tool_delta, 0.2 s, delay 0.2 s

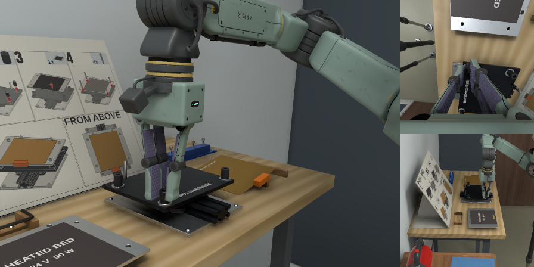R -40 191 523, -1 100 -2, -85 0 52, 12. Base. Camera 259, 1 21 98, 100 -5 0

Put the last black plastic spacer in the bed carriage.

R497500502502511500497 B500500500
